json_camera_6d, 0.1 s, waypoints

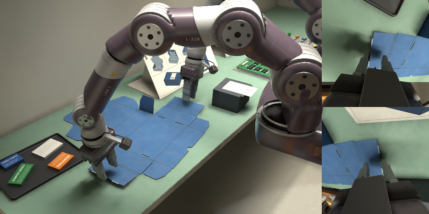R 108 -42 1334, -12 92 37, 52 -26 81, 40. L -153 175 979, 12 74 66, 53 -61 59, 40. Base. Camera 701, 0 -85 -52
{"right": {"position": [0.108, -0.042, 1.334], "rotation": [-0.844, -0.289, 0.452, 0.523, -0.256, 0.813], "gripper": 0.040}, "left": {"position": [-0.153, 0.175, 0.979], "rotation": [-0.843, -0.276, 0.462, 0.525, -0.610, 0.593], "gripper": 0.040}, "base": [0.000, 0.000, 0.000]}

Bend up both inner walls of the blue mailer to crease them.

{"right": {"position": [0.105, -0.023, 1.339], "rotation": [-0.844, -0.288, 0.453, 0.524, -0.256, 0.813], "gripper": 0.040}, "left": {"position": [-0.151, 0.188, 0.995], "rotation": [-0.843, -0.275, 0.463, 0.525, -0.610, 0.593], "gripper": 0.040}, "base": [0.000, 0.000, 0.000]}
